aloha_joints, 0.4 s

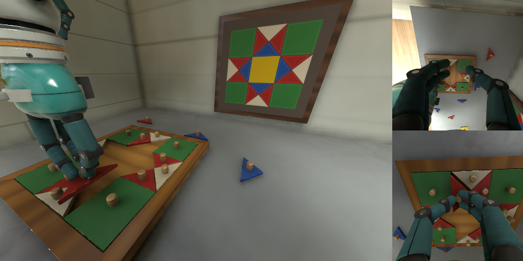R joints 119 -13 -79 69 90 -84 14, 254 276 71, 0 -1 -100, -4 100 -1, 4, tips 0 -11 146, 12 9 147, -12 9 146. L joints 101 116 -65 96 -71 104 9, 375 528 303, 0 1 -100, 100 2 0, 29, tips 0 24 146, 12 -22 147, -12 -22 147. Torso joints 423. Base. Camera 185 41 210, 82 40 -41, 44 -90 0
[1.770, 2.018, -1.131, 1.671, -1.237, 1.822, 0.164, 0.23, 0.000, 0.024, 0.146, 0.012, -0.022, 0.147, -0.012, -0.022, 0.147, 2.077, -0.233, -1.374, 1.200, 1.575, -1.467, 0.244, 0.03, 0.000, -0.011, 0.146, 0.012, 0.009, 0.147, -0.012, 0.009, 0.146, 0.423, 0.000, 0.000, 0.000]

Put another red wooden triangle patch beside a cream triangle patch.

[1.770, 2.019, -1.131, 1.671, -1.236, 1.822, 0.164, 0.23, 0.000, 0.024, 0.146, 0.012, -0.022, 0.147, -0.012, -0.023, 0.147, 2.039, -0.248, -1.408, 1.182, 1.548, -1.439, 0.225, 0.00, 0.000, -0.008, 0.144, 0.012, 0.006, 0.146, -0.012, 0.008, 0.146, 0.423, 0.000, 0.000, 0.000]
